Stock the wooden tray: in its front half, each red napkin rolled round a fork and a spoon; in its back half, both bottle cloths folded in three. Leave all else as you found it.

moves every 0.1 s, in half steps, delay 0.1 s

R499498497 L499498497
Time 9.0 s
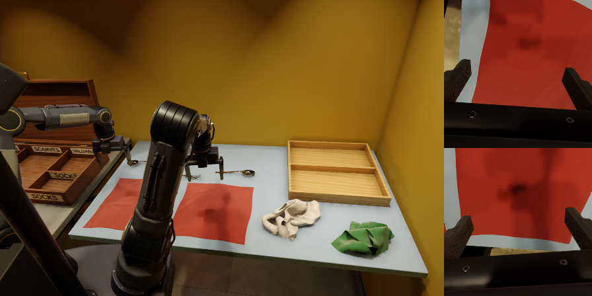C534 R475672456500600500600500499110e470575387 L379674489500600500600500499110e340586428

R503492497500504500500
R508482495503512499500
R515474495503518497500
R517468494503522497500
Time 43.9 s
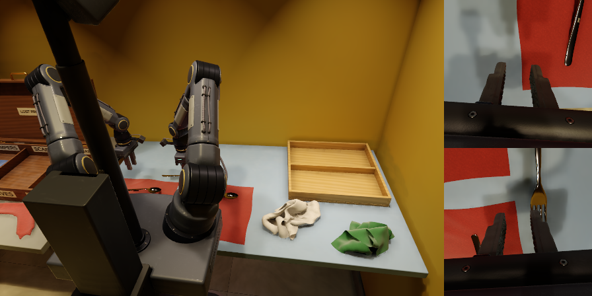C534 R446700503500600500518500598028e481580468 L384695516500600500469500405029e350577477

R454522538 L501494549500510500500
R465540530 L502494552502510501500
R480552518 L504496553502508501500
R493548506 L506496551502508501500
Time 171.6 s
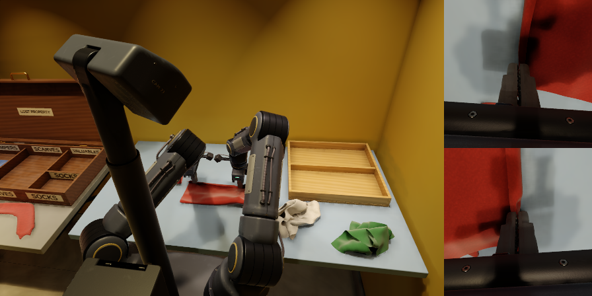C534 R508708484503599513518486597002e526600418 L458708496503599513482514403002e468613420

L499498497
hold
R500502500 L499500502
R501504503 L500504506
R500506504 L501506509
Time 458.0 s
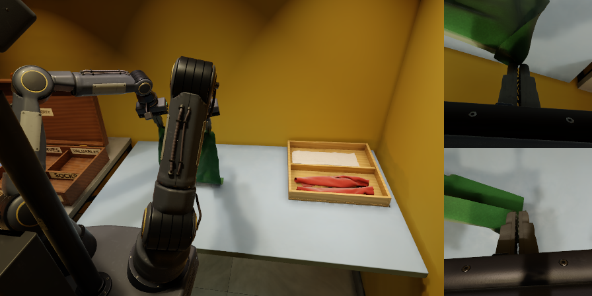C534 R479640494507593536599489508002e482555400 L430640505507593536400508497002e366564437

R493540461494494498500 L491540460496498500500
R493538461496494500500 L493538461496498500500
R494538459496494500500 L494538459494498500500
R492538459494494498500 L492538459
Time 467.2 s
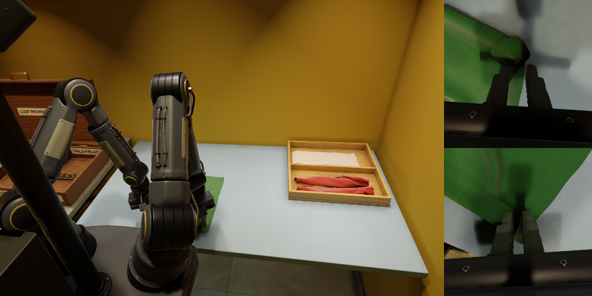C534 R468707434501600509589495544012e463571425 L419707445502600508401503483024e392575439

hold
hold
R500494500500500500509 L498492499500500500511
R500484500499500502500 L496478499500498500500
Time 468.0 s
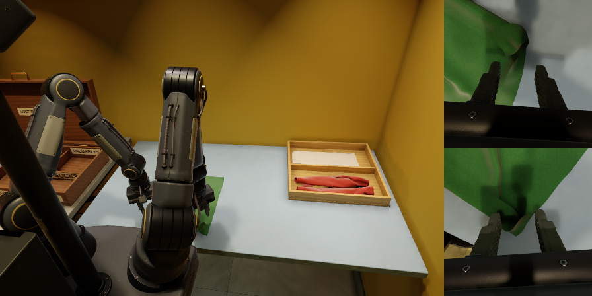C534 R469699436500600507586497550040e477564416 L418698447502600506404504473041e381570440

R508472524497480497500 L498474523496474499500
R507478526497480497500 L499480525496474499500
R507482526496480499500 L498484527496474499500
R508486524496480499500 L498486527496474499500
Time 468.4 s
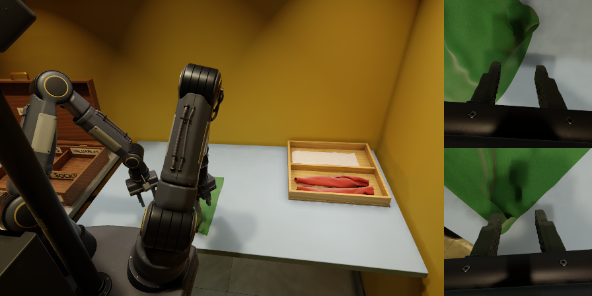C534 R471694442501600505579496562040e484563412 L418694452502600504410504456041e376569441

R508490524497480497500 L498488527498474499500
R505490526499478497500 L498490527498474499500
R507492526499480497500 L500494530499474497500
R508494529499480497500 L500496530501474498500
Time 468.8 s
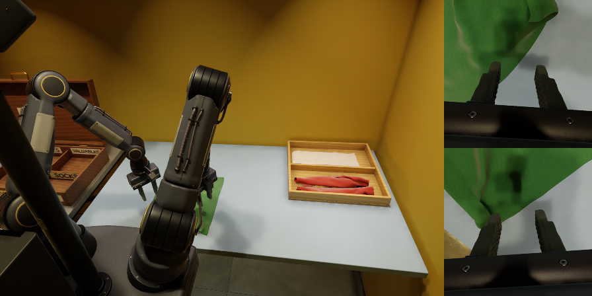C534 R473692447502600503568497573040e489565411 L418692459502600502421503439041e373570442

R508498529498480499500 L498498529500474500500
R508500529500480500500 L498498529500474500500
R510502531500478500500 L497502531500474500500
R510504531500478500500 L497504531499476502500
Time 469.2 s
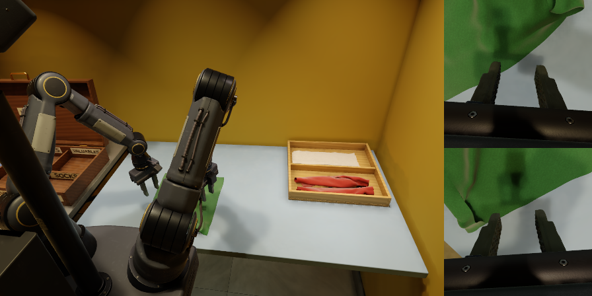C534 R475692455502600502554497584040e493568413 L418692466502600502436503423041e373572443

R509508533499480502500 L496506533497474501500
R509510533497480501500 L496508533497474501500
R511512534497480501500 L496512535499474502500
R511514534499480502500 L497514535500474500500
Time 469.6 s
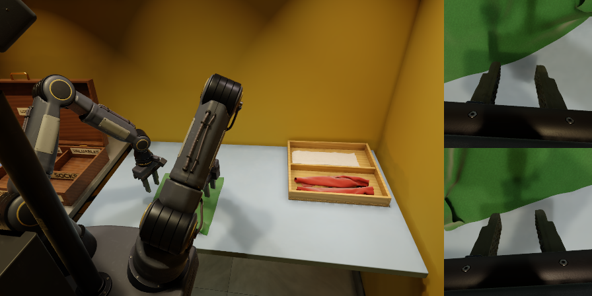C534 R477694462501600501542499591040e496572416 L417694473501600501450501413041e373574446

R511518534500480500500 L497516535498474499500
R512524537500480500500 L498520540497474501500
R511532534500482500500 L499530538499476502500
R508542529500486500500 L497544535500480500500
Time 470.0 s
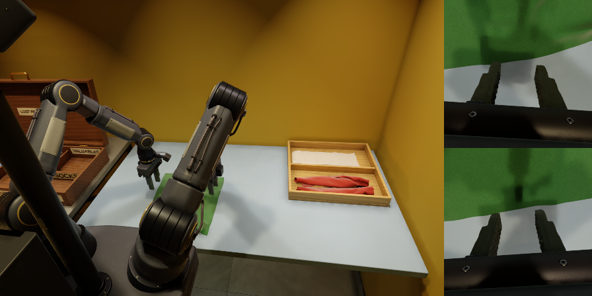C534 R480699470500600500527500596040e499580421 L417698482500600500469500405041e375580449

R506542519500490500500 L498546529501484498500
R502534511 L499538521503488499500
R502518507503496499500 L499524508502494501500
R499506502 L499508502
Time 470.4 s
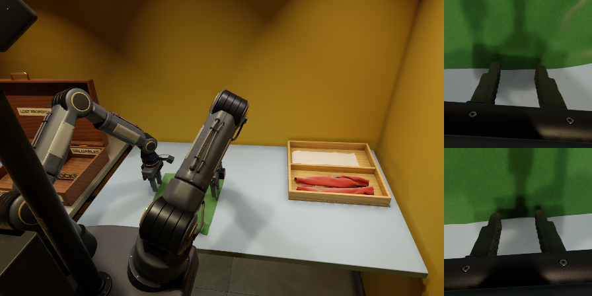C534 R481707474500600500521500598040e500588427 L417707488500600500479500402041e378588454

R498500499500500500500
hold
R499498497
hold
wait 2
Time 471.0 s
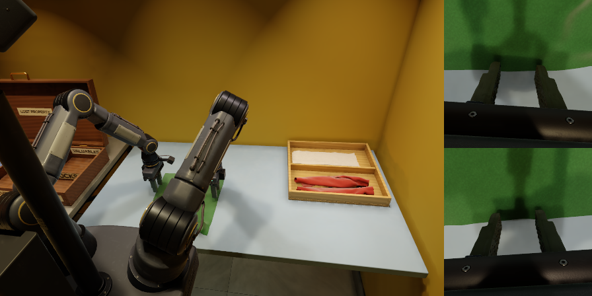C534 R481708474500600500520500598040e500589427 L417708488500600500479500402041e379589454

R499496497
hold
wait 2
R500504500 L499504497
R500510500 L499510497
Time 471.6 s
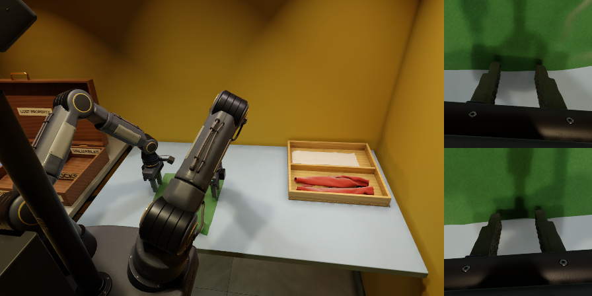C534 R481708474500600500520500598040e500588427 L417708488500600500479500402041e379589454

R500516500 L496516499
R501520498 L496520499
R499516497 L499518497
R498512499 L501512498
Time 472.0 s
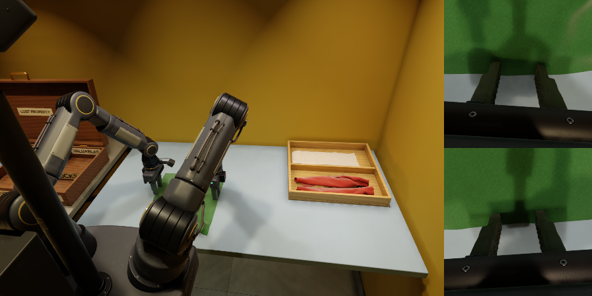C534 R482712474500600500520500598040e500591428 L417712488500600500479500402041e380591455

L498504499
hold
R499502497500500500495 L499504497500500500494
hold
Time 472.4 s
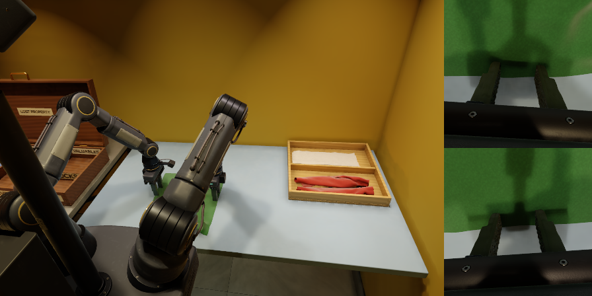C534 R482712474500600500520500598040e500592429 L417712488500600500479500402041e380592456

hold
hold
hold
hold
R499502497500500500496 L499504497500500500496
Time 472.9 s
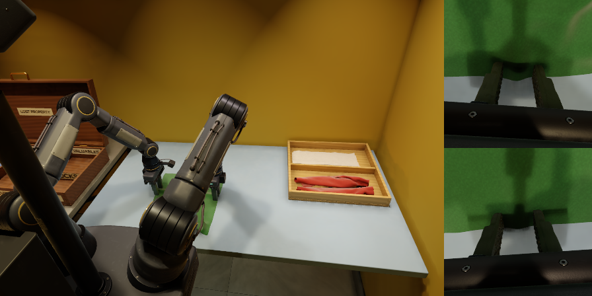C534 R482712474500600500521500598035e500592429 L417712488500600500479500402035e380592456

hold
hold
hold
R499502497500500500496 L499504497500500500496
hold
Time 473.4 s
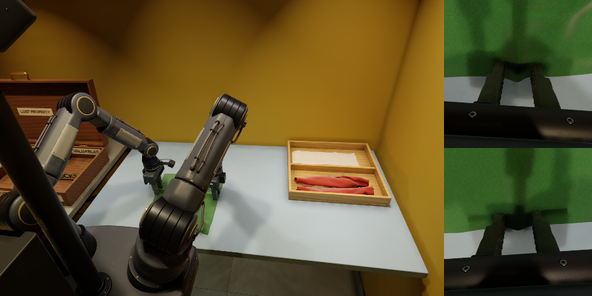C534 R482712474500600500521500598027e500592429 L417712488500600500479500402027e380592456

hold
hold
R501502498500500500495 L499504497500500500496
hold
hold
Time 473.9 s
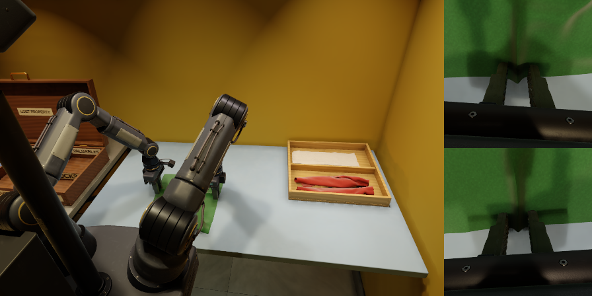C534 R482712474500600500521500598022e500592429 L417712488500600500479500402023e380592456

R499502497
R499502497500500500497 L497504497500500500496
hold
hold
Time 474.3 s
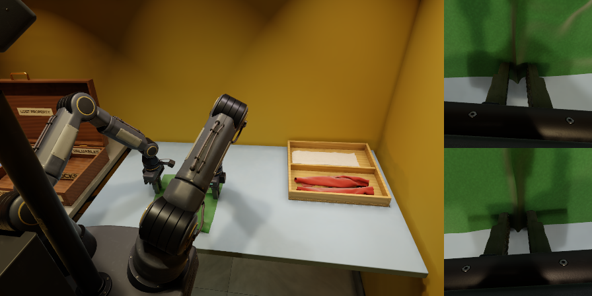C534 R482712474500600500521500598020e500592429 L417712488500600500479500402020e380592456

hold
R499502497500500500495 L499504497500500500495
hold
hold
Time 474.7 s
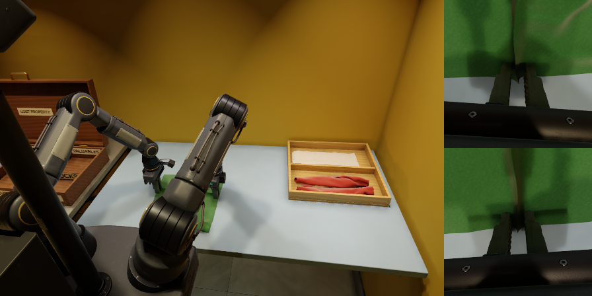C534 R482712474500600500521500598015e500592429 L417712488500600500479500402015e380592456

hold
R499502497500500500496 L497504497500500500497
hold
hold
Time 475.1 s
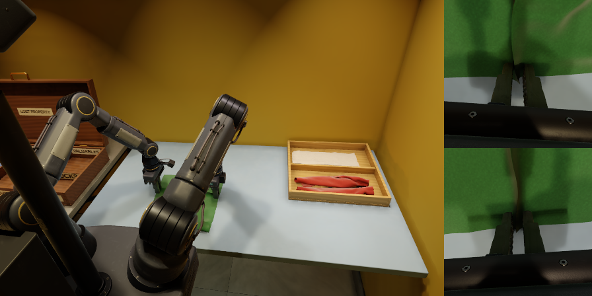C534 R482712474500600500521500598011e500592429 L417712488500600500479500402012e380592456

hold
R499502497500500500497 L499504497500500500497
L499504497500500500497
hold
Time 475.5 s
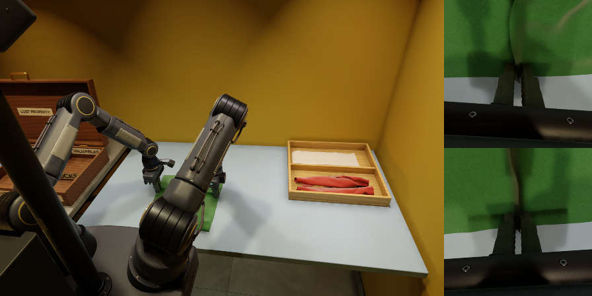C534 R482712474500600500521500598006e500592429 L417712488501600500479500402008e380592456

hold
R499502497500500500497 L498504495499500502497
hold
R499502497500500500505 L499504497500500500505
hold
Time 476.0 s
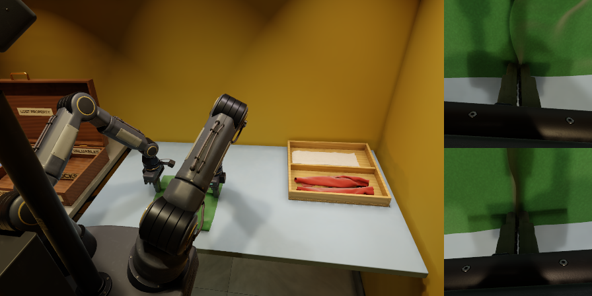C534 R482712474500600500521500598002e500592429 L417712488500600500480500402002e380592456

R499502497500500500495 L500504496500500500495
hold
hold
hold
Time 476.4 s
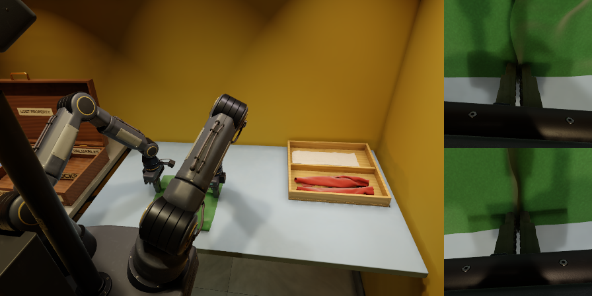C534 R482712474500600500521500598004e500592429 L417712488500600500480500402005e380592456

hold
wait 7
R501490498 L497492497
R501476498 L497480497
R499458497503500499500 L499460497
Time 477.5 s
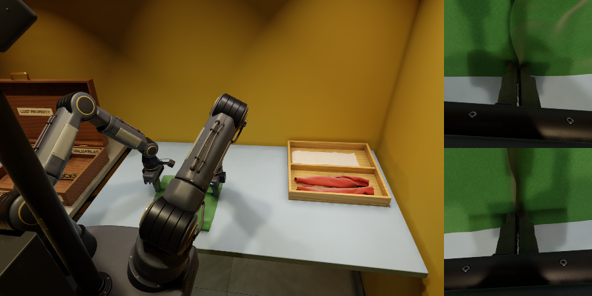C534 R482711474500600500521500598002e500591429 L417711488500600500480500402002e380592456

R499446497 L499446497503500499500
R499440497503498499500 L499440497504500500500
R501438498503498499500 L499440497504500500500
R503440499503500499500 L499440497503500499500
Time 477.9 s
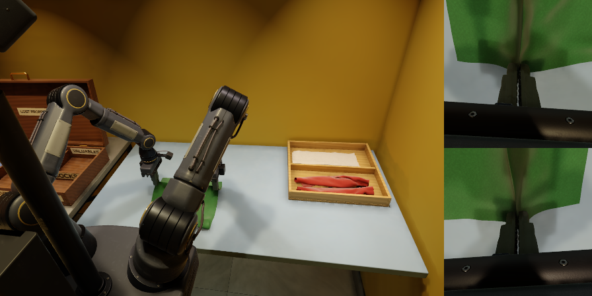C534 R482700474500600502520498598002e500584424 L417700488500600502480502402002e377584452

R501442498504500500500 L498440499503498499500
R501442498504498500500 L500440500504498500500
R503440499504498500500e506472468 L501440498504500500500
R504440501505500498500e506474468 L501440498507500498500
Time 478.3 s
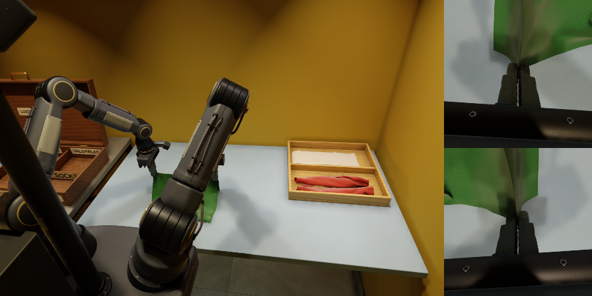C534 R482687474501600505519495598002e500576417 L417687488501600505481505402002e374576447

R505442504505500498500 L502444501507498498500
R504442506507498498500 L503444503506498500500
R506442507508498496500 L504442506507500498500
R506444507508500496500 L506442507507500498500
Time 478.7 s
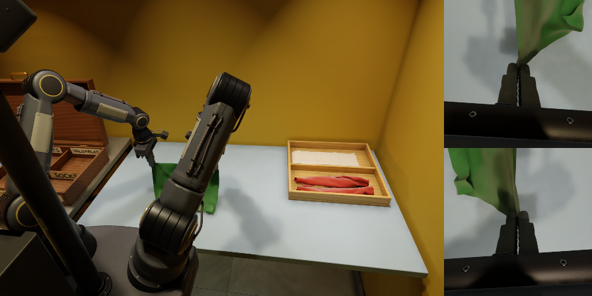C534 R484674475502599510518490598002e500570409 L417674488502599510481510402002e371569441

R507440509508500496500 L506440507509498499500
R511440511508498495500 L508442507509498499500
R511444511508498495500 L510444508510500497500
R513444511510500497500 L511442511510500497500
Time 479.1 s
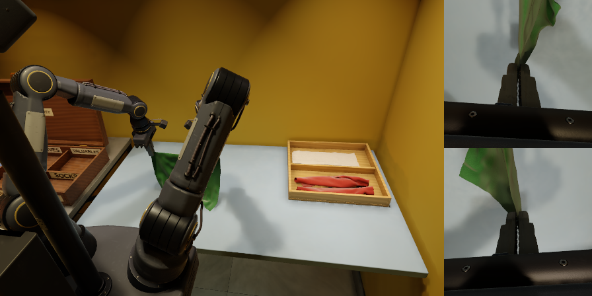C534 R486662478506599516517483597002e499565403 L419662490503599516482517403002e369563435

R515446510510500497500 L511444511509500499500
R518446513510500495500 L517446511509500499500
R520448514508500495500 L521448512510500497500
R525450514508500495500 L524450515510500497500
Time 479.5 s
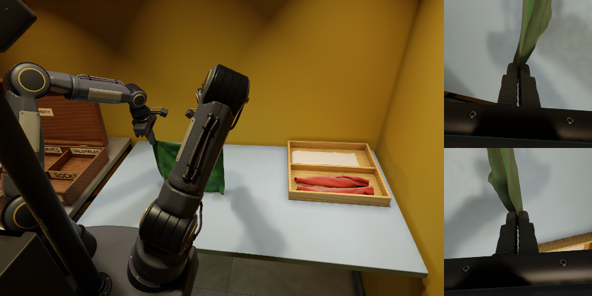C534 R490650481508597523517476596002e498561397 L423650493505597523482523404002e368560431

R529450515508498495500 L528452517511500500500
R533452515508500495500 L533454515511500500500
R535458515508500495500 L535458515509500499500
R538462518508500495500 L538462518510500497500
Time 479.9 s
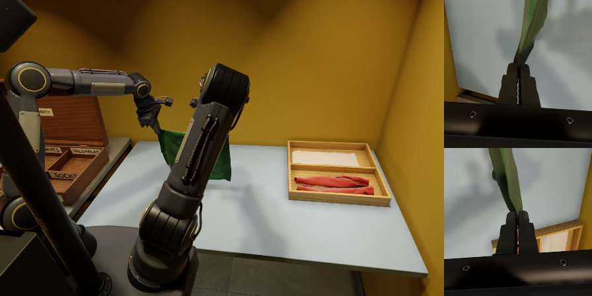C534 R497640484512595528515470594002e498559394 L430640497505595530483531406002e371559429

R542464520509500493500 L542466520510500497500
R546468519509498493500 L544470519509500499500
R549474518507498492500 L547474518507500498500
R549480516505500491500 L549478518507500498500
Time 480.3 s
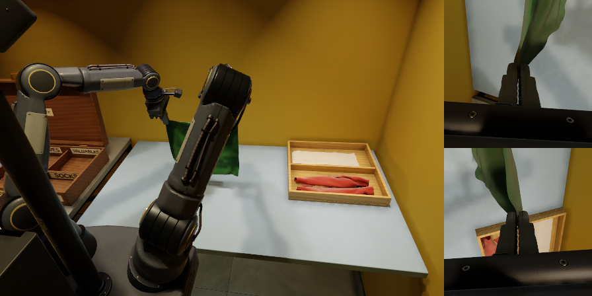C534 R506633489516593534513464592002e499559392 L439633501506593536483536408002e377560429

R548482516505500491500 L547482518507500498500
R540486513505500493500 L540488513507500498500
R527492508504500495500 L527494508
R509496504 L512496502
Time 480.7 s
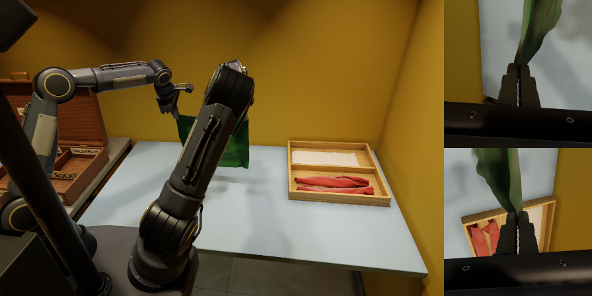C534 R516630492521591537511460591002e500560393 L449630504507592540483540410002e384564431

R500496500
hold
hold
hold
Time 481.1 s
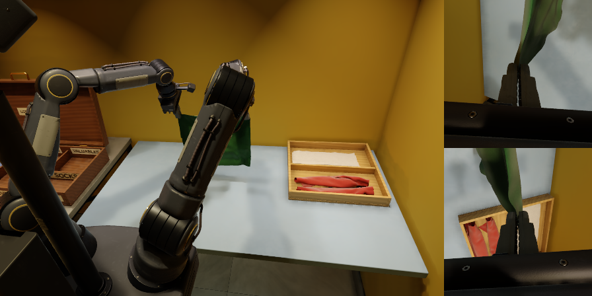C534 R517629492521590538510460591002e501560393 L450630505507591540483541410002e386565431

hold
L496498499
R496498499
hold
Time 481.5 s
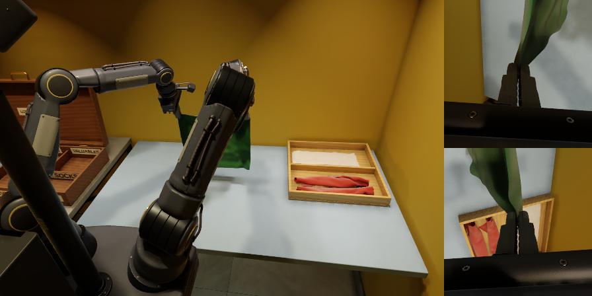C534 R517630492521590538510460591002e501560393 L450630505507591540483541410002e386565431

hold
hold
hold
hold
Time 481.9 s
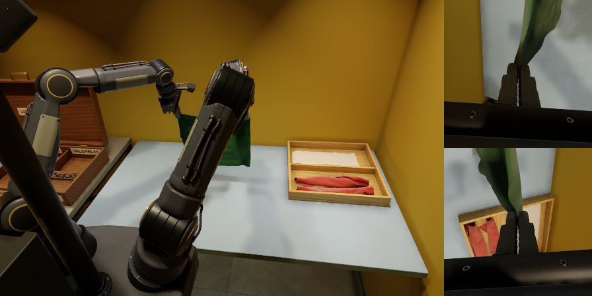C534 R517630492521590538510460591002e501560393 L450630505507591540483541410002e386565431

hold
B501495500
B503487500
B506479500
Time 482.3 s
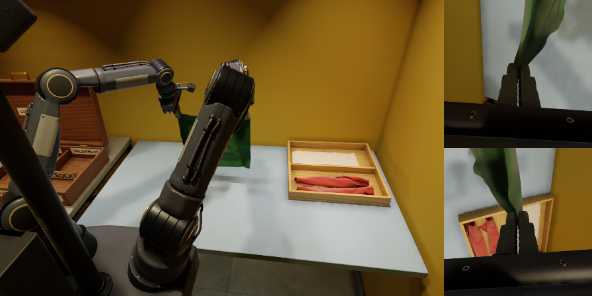C534 R518629492522590538510460591002e501560393 L451630505508591540484541410002e387565431

B508472500
B510464500
B512456501
L501498496 B514450501
